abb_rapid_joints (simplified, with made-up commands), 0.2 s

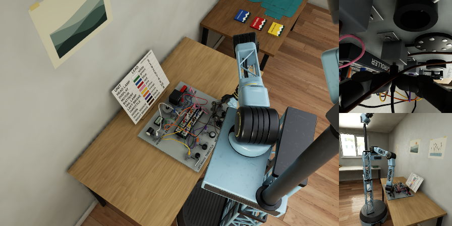R joints 72 95 -16 79 -120 -69 -99, 245 -423 67, 49 62 -61, -82 57 -7, 5, tips 0 -17 159, 30 96 175, 0 11 161, -30 97 175. Torso joints 940. Base. Camera 167 583 1657, 19 -49 -85, -93 -38 0
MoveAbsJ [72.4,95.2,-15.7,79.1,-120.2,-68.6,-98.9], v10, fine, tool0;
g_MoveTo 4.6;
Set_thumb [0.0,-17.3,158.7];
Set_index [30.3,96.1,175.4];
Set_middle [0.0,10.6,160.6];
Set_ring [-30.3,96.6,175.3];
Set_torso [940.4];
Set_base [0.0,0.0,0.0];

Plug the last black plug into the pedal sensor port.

MoveAbsJ [69.8,92.1,-16.0,84.9,-117.2,-61.5,-100.6], v150, fine, tool0;
g_MoveTo 10.9;
Set_thumb [0.0,-20.9,158.2];
Set_index [30.3,120.3,161.0];
Set_middle [0.0,17.6,159.6];
Set_ring [-30.3,116.4,164.0];
